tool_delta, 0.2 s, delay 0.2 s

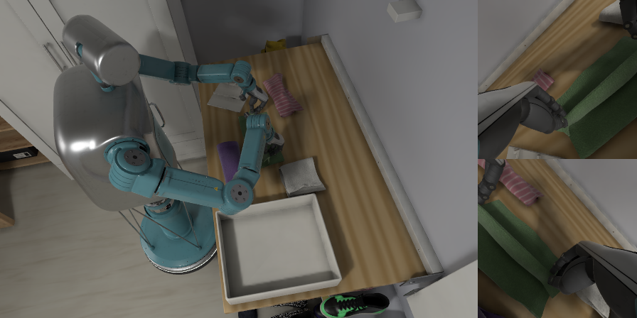R 2 1077 720, -33 94 -6, 90 33 27, 1, tips 16 40 123, 22 56 124, 5 57 124. L -45 1077 939, -32 94 -6, -92 -33 -20, 0, tips 16 -38 125, 22 -53 126, 4 -54 126. Base. Camera 1915, -9 84 54, 99 11 0

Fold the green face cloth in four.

R499507508505500501499t502519492i499487495m500494497 L501493508495501499499t503474489i497518492m501510495
